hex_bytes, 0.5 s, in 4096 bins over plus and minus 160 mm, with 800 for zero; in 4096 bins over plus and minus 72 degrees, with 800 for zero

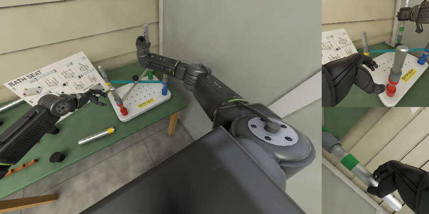R -89 332 722, 46 -1 89, -89 6 46, 24, tips 13 20 105, 19 57 105, 4 57 105, -10 57 102, -24 55 91. L -297 448 353, 58 79 19, 31 0 -95, 48, tips 12 -9 104, 20 -69 105, 5 -69 105, -8 -34 56, -18 -33 49. Base. Camera 652, 0 82 57, 100 0 0

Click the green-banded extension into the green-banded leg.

91580C7FB800800800E2B8008008008008008008008008008008008008008008008008057FC800800800689800800800800800800800800800800800800800800800800800800
